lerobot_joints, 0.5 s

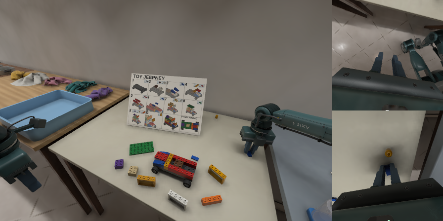R joints 81 60 -95 78 -92 77 35, 503 -418 13, 0 -1 -100, -30 -95 1, 15. L joints 113 80 -107 127 97 -92 14, 340 326 149, 0 0 -100, -53 -85 0, 26. Torso joints 292. Base. Camera 119 -7 491, 84 -7 -53, -8 -100 0
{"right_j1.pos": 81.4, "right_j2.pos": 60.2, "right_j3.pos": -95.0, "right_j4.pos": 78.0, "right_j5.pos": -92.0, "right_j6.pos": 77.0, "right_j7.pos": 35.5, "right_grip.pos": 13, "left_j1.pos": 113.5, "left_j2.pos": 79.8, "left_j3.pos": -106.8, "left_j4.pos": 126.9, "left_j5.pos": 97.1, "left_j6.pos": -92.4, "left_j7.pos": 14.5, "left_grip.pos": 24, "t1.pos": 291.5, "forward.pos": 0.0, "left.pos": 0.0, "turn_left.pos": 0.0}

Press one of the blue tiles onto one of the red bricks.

{"right_j1.pos": 85.2, "right_j2.pos": 60.5, "right_j3.pos": -96.1, "right_j4.pos": 84.6, "right_j5.pos": -91.8, "right_j6.pos": 79.6, "right_j7.pos": 34.2, "right_grip.pos": 0, "left_j1.pos": 113.4, "left_j2.pos": 79.9, "left_j3.pos": -106.9, "left_j4.pos": 126.9, "left_j5.pos": 97.0, "left_j6.pos": -92.3, "left_j7.pos": 14.4, "left_grip.pos": 24, "t1.pos": 292.4, "forward.pos": 0.0, "left.pos": 0.0, "turn_left.pos": 0.0}
